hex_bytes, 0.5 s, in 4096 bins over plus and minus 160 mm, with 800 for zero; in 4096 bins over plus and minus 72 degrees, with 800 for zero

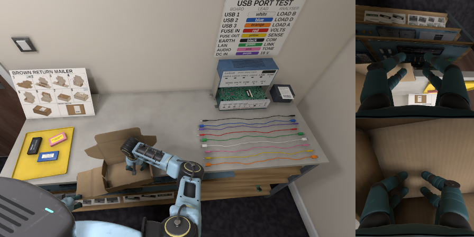R -189 981 406, 0 100 0, -99 0 -14, 25, tips 19 -21 131, 19 20 131, -19 20 131, -19 -21 131. L -476 984 231, -8 90 44, -99 -1 -16, 33, tips 18 25 131, 19 -25 131, -19 -25 131, -19 25 131. Base. Camera 1849, 2 80 60, 100 -3 0

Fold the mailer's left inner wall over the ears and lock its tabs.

81F7F27F08017FC800C4E8008008008008008008008208088008008007FC7E0A3380965D7F9B2E8008008008008008008007F080C800800800800800800
